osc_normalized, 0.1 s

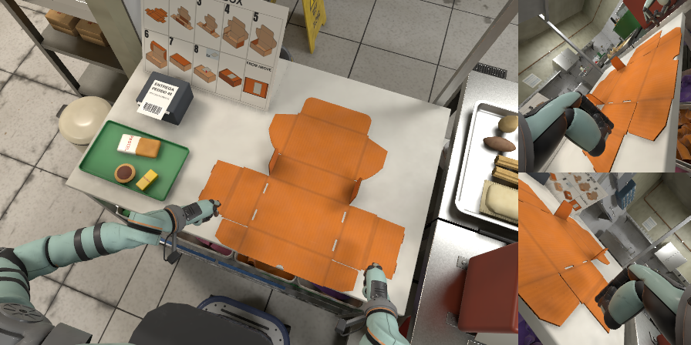R 373 -273 50, 30 5 -95, 94 15 30, 0, tips 18 37 68, 15 39 104, 5 37 62. L 382 126 53, 25 -18 -95, -77 56 -31, 0, tips 18 -37 67, 14 -41 105, 5 -37 62. Base. Camera 182 -88 978, 35 15 -93, 36 -93 -2

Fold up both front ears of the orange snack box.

[-0.027, -0.001, -0.063, 0.000, 0.000, 0.000, 1.00, 0.000, 0.000, 0.000, 0.000, 0.000, 0.000, 0.000, 0.000, 0.000, -0.030, 0.003, -0.064, 0.000, 0.000, 0.000, 1.00, 0.000, 0.000, 0.000, 0.000, 0.000, 0.000, 0.000, 0.000, 0.000, 0.000, 0.000, 0.000]
